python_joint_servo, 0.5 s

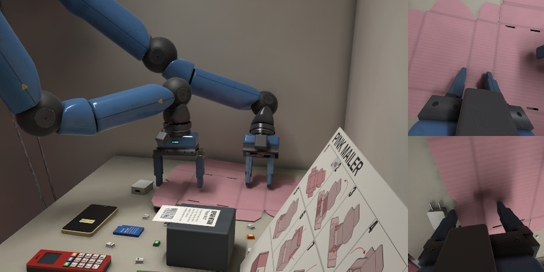R joints -40 21 80 -2 -99 -50, 458 95 832, 5 0 -100, 100 0 5, 94. L joints 9 46 27 36 -81 -107, 651 178 820, 1 -58 -81, -100 -1 -1, 44. Torso joints 689. Base. Camera 705 -1027 1233, -16 96 -24, 98 17 3
right.servo_j([-0.701, 0.366, 1.399, -0.033, -1.727, -0.875])
right.gripper.move(0.094)
left.servo_j([0.161, 0.804, 0.468, 0.624, -1.414, -1.868])
left.gripper.move(0.044)
torso.move(0.689)
base.move(0.000, 0.000, 0.000)

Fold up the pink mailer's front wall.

right.servo_j([-0.687, 0.442, 1.568, -0.102, -1.883, -0.923])
left.servo_j([0.158, 0.856, 0.329, 0.622, -1.344, -1.920])
left.gripper.move(0.045)
